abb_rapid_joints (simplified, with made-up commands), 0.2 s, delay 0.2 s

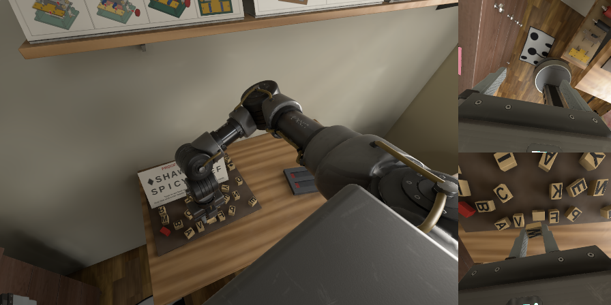R joints 79 22 -112 112 -71 -19 0, 406 -162 83, 0 -2 -100, -1 -100 2, 29. L joints -59 140 26 128 -42 -4 163, 399 345 204, 0 0 -100, 0 -100 0, 110. Torso joints 848. Base. Head -35 47. Camera 116 -47 743, 56 -39 -73, -57 -82 0
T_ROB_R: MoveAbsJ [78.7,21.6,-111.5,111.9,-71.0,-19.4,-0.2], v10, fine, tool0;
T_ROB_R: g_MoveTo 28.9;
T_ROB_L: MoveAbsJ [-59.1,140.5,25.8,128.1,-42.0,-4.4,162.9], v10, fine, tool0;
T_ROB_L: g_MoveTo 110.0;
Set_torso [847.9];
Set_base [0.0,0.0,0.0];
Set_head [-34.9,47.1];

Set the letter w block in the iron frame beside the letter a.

T_ROB_R: MoveAbsJ [77.9,41.0,-111.7,117.3,-70.1,-20.6,11.9], v400, fine, tool0;
T_ROB_R: g_MoveTo 20.9;
T_ROB_L: MoveAbsJ [-59.2,140.5,25.8,128.2,-42.0,-4.6,162.9], v10, fine, tool0;
